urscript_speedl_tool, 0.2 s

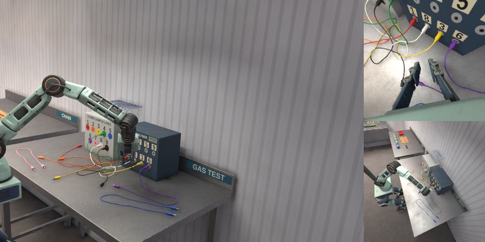R -223 629 1557, -7 87 49, 99 0 14, 26. Base. Camera 741, 2 24 97, 100 -8 0

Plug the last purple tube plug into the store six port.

speedl(in_tool([-0.099, -0.057, -0.017, 0.78, 0.04, -1.37]), a=5)
rq_move(207)
set_base([0.000, 0.000, 0.00])
